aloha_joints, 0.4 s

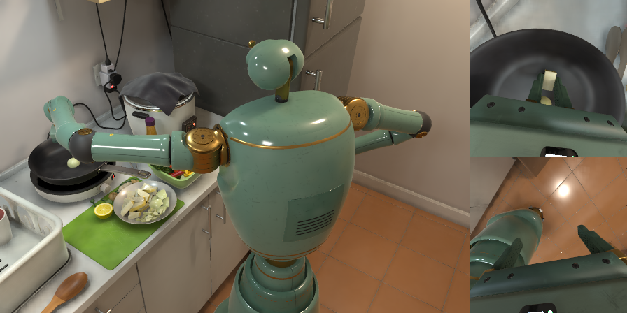R joints -16 74 -37 136 50 -77 85, 182 -321 711, 0 0 -100, 0 -100 0, 110. L joints 107 70 -107 67 126 -83 -1, 539 557 938, 22 -9 -97, -34 -94 0, 21. Torso joints 287. Base. Camera -798 551 1869, 71 -33 -61, -41 -91 1
[1.870, 1.229, -1.859, 1.174, 2.199, -1.450, -0.024, 0.19, -0.282, 1.295, -0.645, 2.376, 0.877, -1.338, 1.477, 1.00, 0.287, 0.000, 0.000, 0.000]

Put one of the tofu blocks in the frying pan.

[1.869, 1.226, -1.859, 1.171, 2.200, -1.450, -0.025, 0.26, -0.281, 1.295, -0.645, 2.376, 0.877, -1.338, 1.477, 1.00, 0.287, 0.000, 0.000, 0.000]
